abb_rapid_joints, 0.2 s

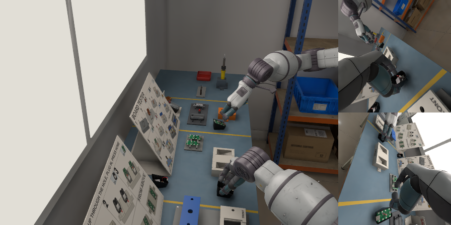R joints 63 59 -48 122 50 -58 -13, 670 -218 914, 37 -21 -90, 50 87 0, 6, tips 24 39 133, 27 78 135, 9 54 93. L joints 54 50 -39 111 76 -58 -67, 666 165 843, 45 -6 -89, 10 99 -2, 34, tips 21 -31 153, 30 -85 154, 6 -86 154. Torso joints 462. Base. Camera 709 1095 1660, 15 -86 -49, -99 -17 0
T_ROB_R: MoveAbsJ [63.4,58.9,-47.6,122.5,49.7,-58.3,-12.6], vmax, fine, tool0;
T_ROB_R: g_MoveTo 6.4;
T_ROB_R: Set_thumb [24.2,39.2,133.3];
T_ROB_R: Set_index [26.6,77.7,135.2];
T_ROB_R: Set_middle [8.6,54.3,92.6];
T_ROB_L: MoveAbsJ [54.5,49.8,-39.4,111.2,76.4,-58.1,-66.9], vmax, fine, tool0;
T_ROB_L: g_MoveTo 33.9;
T_ROB_L: Set_thumb [21.5,-31.4,152.6];
T_ROB_L: Set_index [29.9,-85.3,154.3];
T_ROB_L: Set_middle [5.8,-85.9,154.4];
Set_torso [462.3];
Set_base [0.0,0.0,0.0];

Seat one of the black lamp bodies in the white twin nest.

T_ROB_R: g_MoveTo 6.3;
T_ROB_R: Set_thumb [23.9,39.1,132.9];
T_ROB_R: Set_index [26.6,77.8,135.3];
T_ROB_R: Set_middle [8.5,54.3,92.1];
T_ROB_L: MoveAbsJ [54.6,49.9,-39.4,111.3,76.4,-58.2,-66.8], vmax, fine, tool0;
T_ROB_L: g_MoveTo 18.9;
T_ROB_L: Set_thumb [21.6,-40.4,150.6];
T_ROB_L: Set_index [29.8,-79.1,153.2];
T_ROB_L: Set_middle [5.9,-81.7,153.3];
Set_base [0.1,-0.1,0.0];
